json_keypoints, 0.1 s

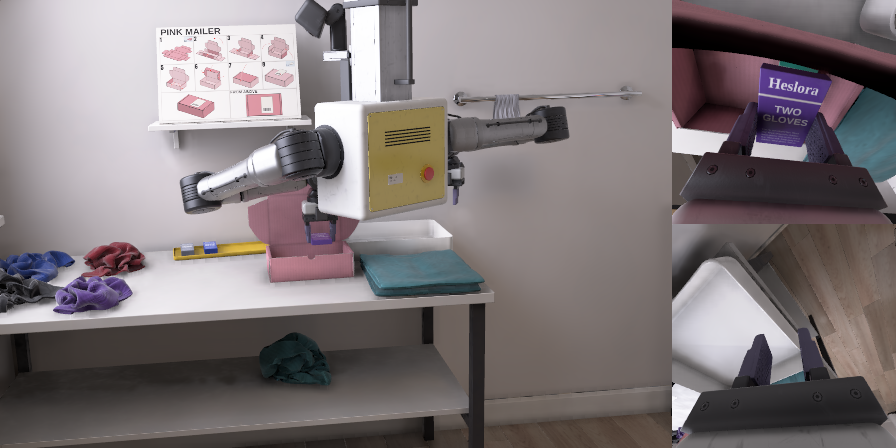R 219 -490 144, -1 0 -100, -86 -51 0, 34. L 250 11 105, 0 1 -100, -52 -85 0, 57. Base. Camera -1405 1328 591, 75 -63 -21, -64 -76 -3
{"right": {"points": [219.6, -490.1, 264.1, 242.2, -476.0, 144.0, 195.6, -503.8, 144.3]}, "left": {"points": [250.7, 9.9, 225.0, 230.3, -22.1, 104.9, 270.5, 43.4, 105.2]}, "base": [0.0, 0.0, 0.000]}

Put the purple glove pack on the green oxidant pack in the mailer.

{"right": {"points": [219.2, -489.6, 264.0, 242.0, -475.4, 144.0, 195.3, -503.2, 144.1]}, "left": {"points": [243.1, -2.6, 186.0, 223.1, -34.0, 66.0, 262.3, 29.7, 66.0]}, "base": [-0.1, 0.0, 0.000]}
